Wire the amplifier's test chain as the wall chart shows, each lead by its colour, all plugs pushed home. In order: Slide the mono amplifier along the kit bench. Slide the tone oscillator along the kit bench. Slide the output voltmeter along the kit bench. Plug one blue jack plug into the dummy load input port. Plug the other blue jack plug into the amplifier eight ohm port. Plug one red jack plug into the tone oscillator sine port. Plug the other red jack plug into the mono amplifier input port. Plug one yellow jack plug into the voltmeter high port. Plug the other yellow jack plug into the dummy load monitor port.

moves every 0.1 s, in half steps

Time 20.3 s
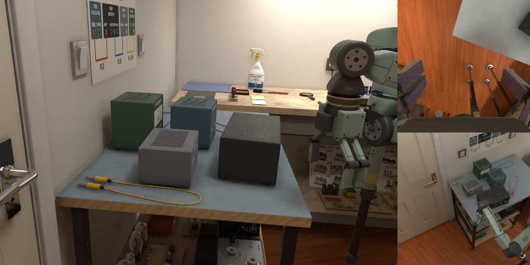C518 R574575415500600500474500597120e662538412

hold
R500494500
R500482500e500482500
R500470500e500468500
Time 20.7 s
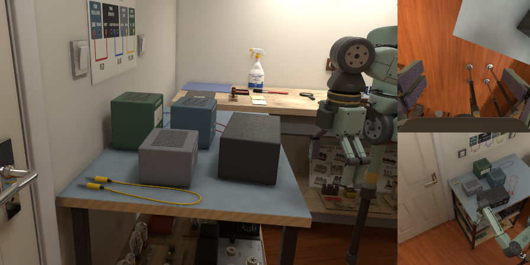C518 R574574415500600500474500597120e662536412

R500470500e500466500
R500484500e500482500
hold
hold
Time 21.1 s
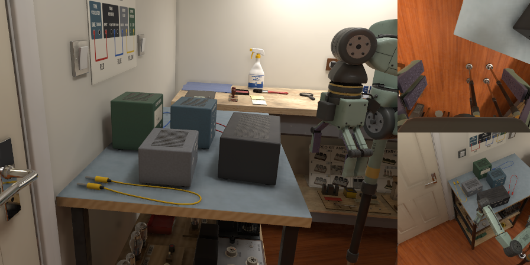C518 R574570415500600500474500597120e662532412

R498498500500498500460
R486490503500486500460
R472482506500472500460
R451470514500454500460e446486499
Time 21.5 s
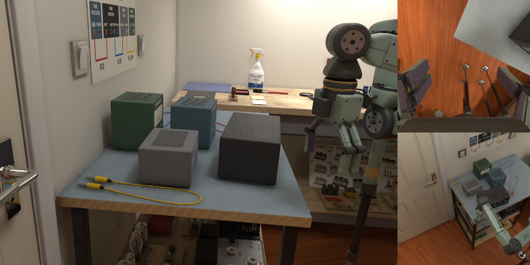C518 R570567416500600500460500592103e659530412

R432460522500438500460e424484500
R421460537500430500460e412484505
R422462551500430500460e413474515
R421468567498434500460e420464525
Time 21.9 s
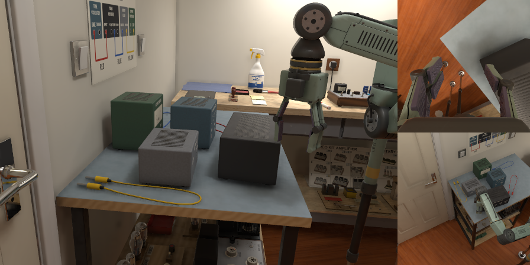C518 R554558425500600500421500561067e641526414

R428478576498440500460e424472526
R434488578500446502460e425490520
R445496565500456502460
R460500548500468502460
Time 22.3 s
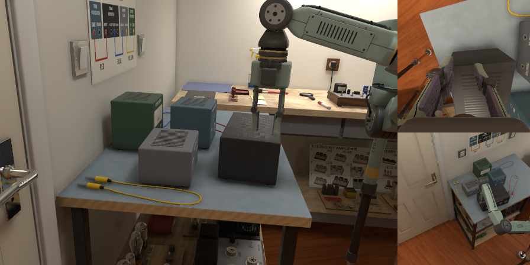C518 R541556440500600500404501529030e626521419

R475500532500478500465e471502508
R489502515e484510499
hold
R500500500500500502500
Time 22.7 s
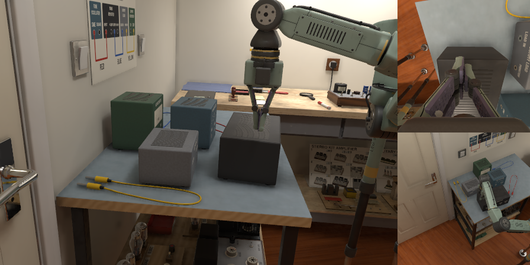C518 R538556443501600500402501522000e621522420

hold
hold
B502496500
B505488500
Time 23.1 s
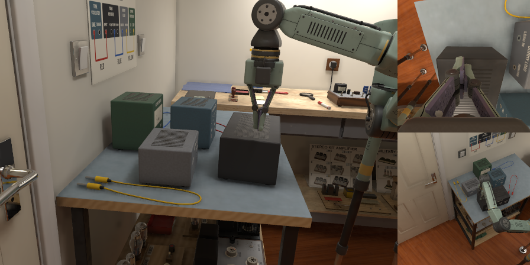C518 R538556444500600500402500522000e621522420

B508480500
B511473500
B513467500
B515463500
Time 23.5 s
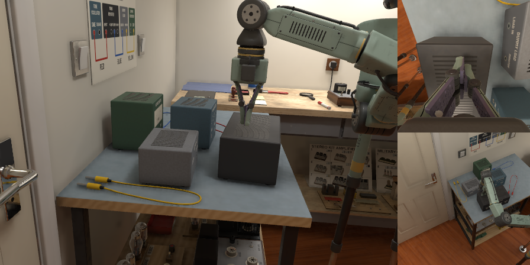C518 R530556454500600500402500522000e615522429

B516461500
B516461500
B514464500
B513468500
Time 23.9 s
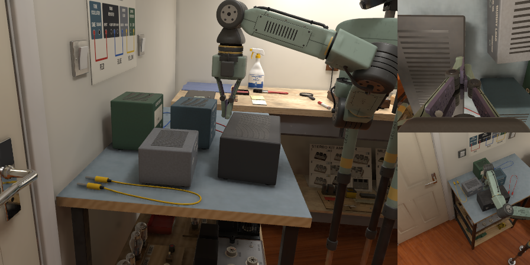C518 R519556468500600500402500522000e604522444

B511475500
B508481500
B504489500
hold
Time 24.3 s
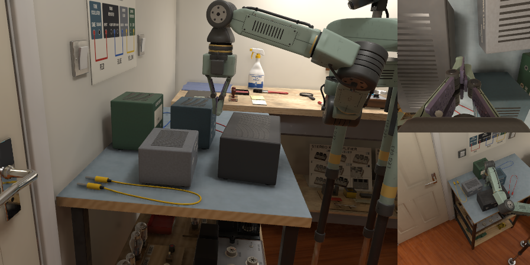C518 R515556475500600500402500522000e598522451

hold
hold
hold
hold
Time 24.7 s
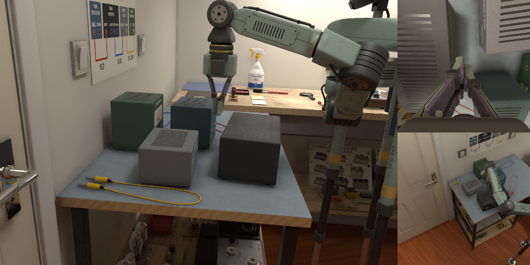C518 R515556474500600500402500522000e598522451

hold
hold
R496514502500500496500
R491532507499502492500
R487556509497504488500
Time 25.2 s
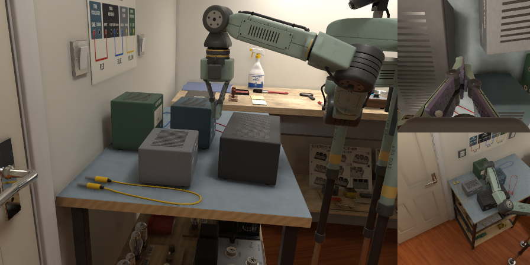C518 R514561475504600499403504523000e596523451

R489572511495504484500
R497580510494502478500e462522505
R507580507494500476500e464520505
R510570499497498482500e478522500
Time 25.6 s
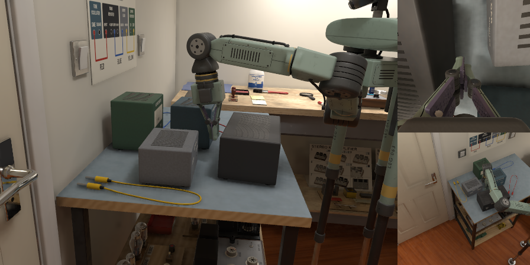C518 R514577477519598495405519523000e588528452

R512560495497496486500
R507542493
R506528498500500498500
R504514498
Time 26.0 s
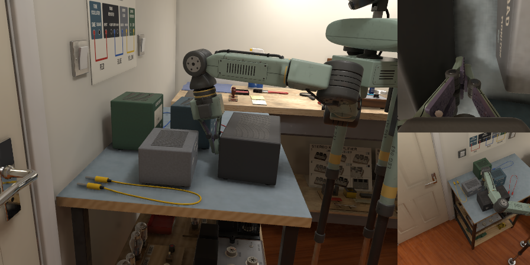C518 R515586476523597495405524522000e586532451

R500504498500500500500
R500500500
hold
hold
R506500496
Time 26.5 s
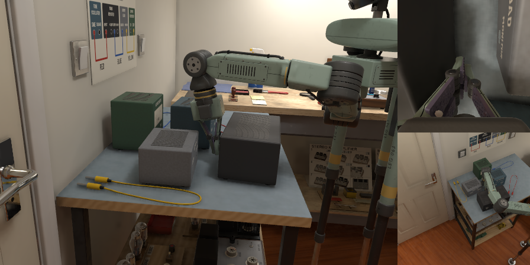C518 R515586476523597495405524522000e587532450

R513500493
R517500491
R517498491
R515500491
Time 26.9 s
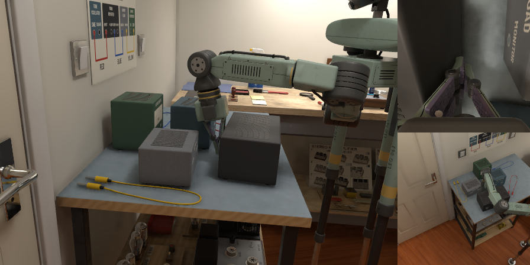C518 R518586474523597495405523522000e590532449

R519500490
R525500488
R531500483
R537500481
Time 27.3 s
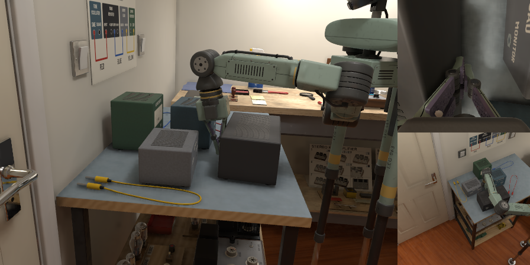C518 R518586474520598495405521522000e592532448

R542500478
R546500478
R545500480e526492494
R541498481
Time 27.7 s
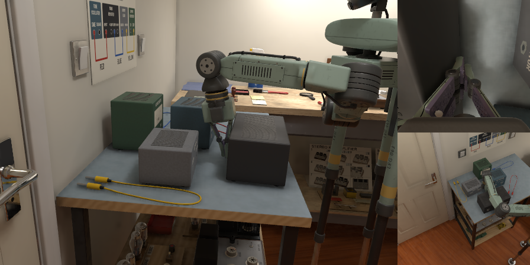C518 R523586471520598496404521520000e597532446

R539496483
R539496483
R537496487
R531496489
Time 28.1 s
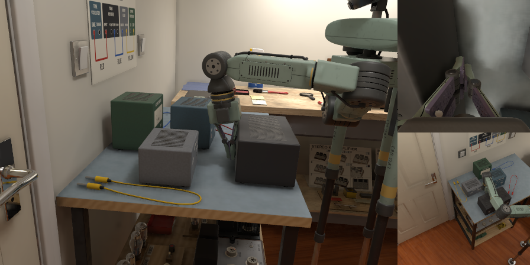C518 R526586469520598495404520520000e601531445

hold
hold
R499494506500502496500
R479490514500502500500
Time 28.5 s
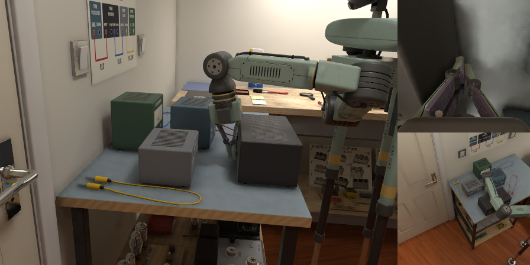C518 R526586469521598495404521520000e600531445

R467478519500512504500
R468472521502526506500
R472466522505542510500e491494507
R474464526507556515500e496502500
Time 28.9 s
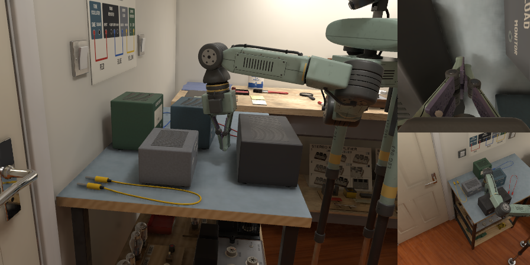C518 R520580473515599494408516537000e596531447

R470472531509566517500e496512496
R467486533511568517500e491524493
R465498535515568515500e485534491
R463504535517568513500e479542492
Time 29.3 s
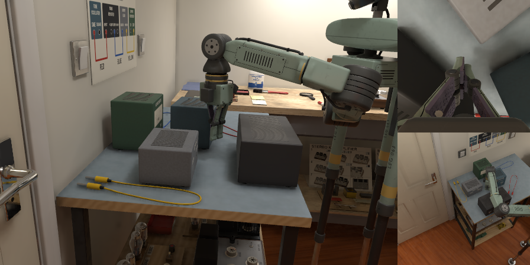C518 R513576480501600499435502576000e594535446

R463508537519568510500e472544496
R461510537519568508500e466544501
R463508537519568506500e460542505
R465508535518564504500e455536512
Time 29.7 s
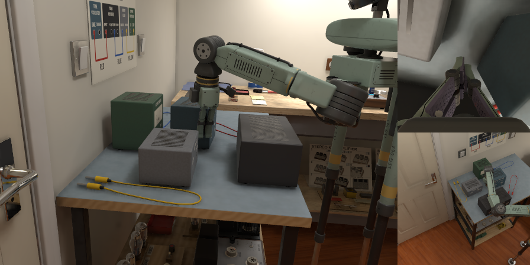C518 R505578488498599513481487597000e586544446

R469516533516556503500e463514515
R474524528514548501500e471506514
R485526517508530499500
R495526508504516500500
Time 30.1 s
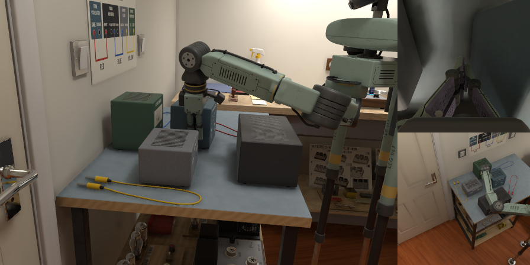C518 R500582493503597523513477596000e579547449

R498516504
R500506502
hold
hold
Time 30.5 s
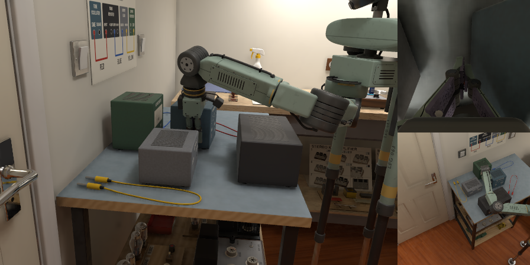C518 R500585494504597523517476596000e579549449

R500500506
R503500514
R503500518
R503500518
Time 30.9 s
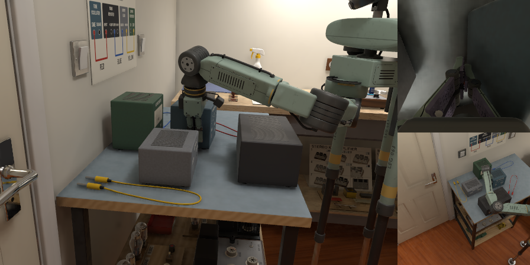C518 R500585497504597523517476596000e578549449

R503500518
R504500522
R506500528502502500500
R507500534
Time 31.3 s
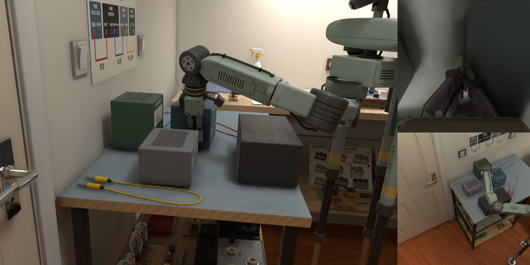C518 R501584497504597522516478596000e578549449

R505500540e494496504
R505500542
R505500542
R503496534
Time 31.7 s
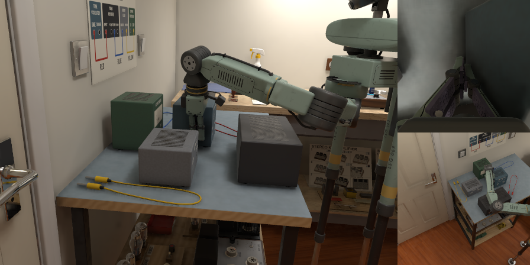C518 R502585502504597522516478596000e578548450

R503496534
R503496534
R505498538
R505498538
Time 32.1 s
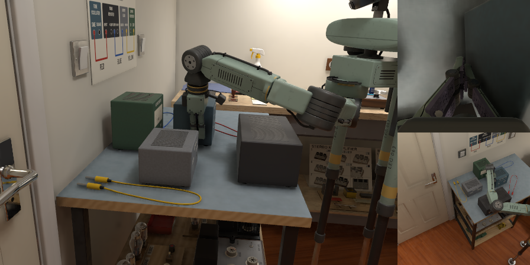C518 R502585505504598521516478596000e577548450

R503498534
hold
hold
hold
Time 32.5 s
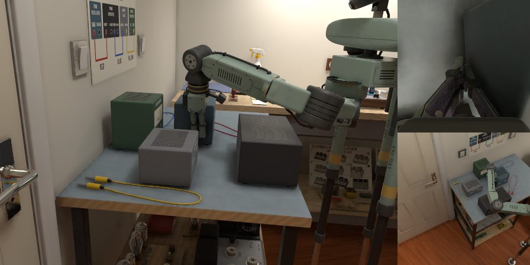C518 R503584507504598522516478596000e576548451

hold
hold
R498498494502502500500
R496492472500500500500
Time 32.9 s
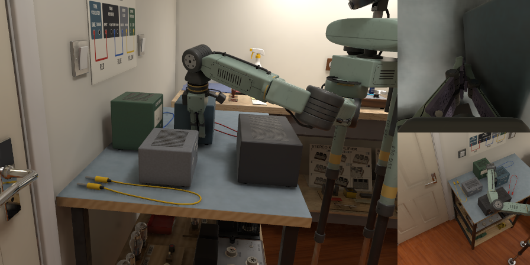C518 R502584506504598522517478596000e576548451

R491478463498498500500e508484499
R486460471496500502500e499470508
R475434484492502503500e480456526
R465414495490504503500e467446541
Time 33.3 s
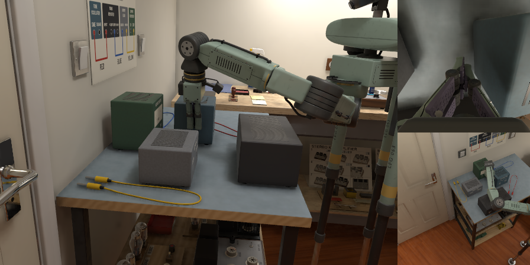C518 R498573501503598518517482597000e576542453

R460406507488504501500e458438556
R457406520486504503500e453436566
R455416542484504503500e450442576
R455428562482504503500e449448587
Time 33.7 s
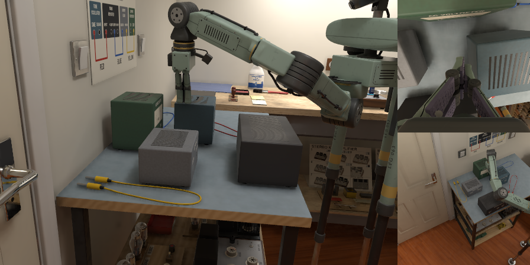C518 R489554507502600508521491597000e566529466

R456446580482504505500e446454593
R455464590480502506500e450466597
R455488592480500506500e452480594
R457510590480498506500e455492590
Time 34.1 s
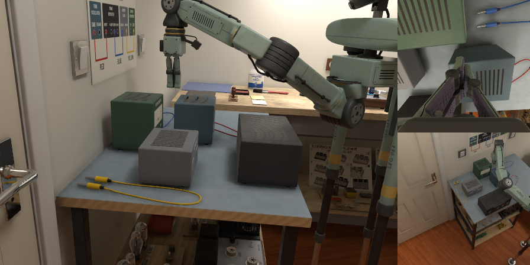C518 R480548525499600495522505597000e555522487

R460538576480494506500e462506571
R466564551482492505500e468520545
R474588524484490505500e477530514
R480600506486490503500e486534495
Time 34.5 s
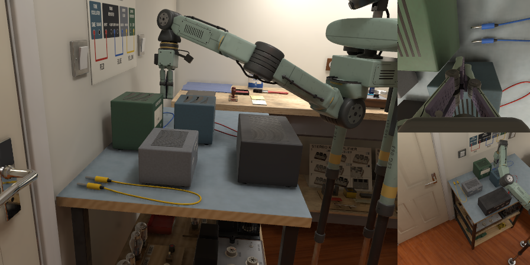C518 R473563535497598482515519597000e548526498

R487594493490492503500
R493578489492494503500
R497558488
R499538492498498500500
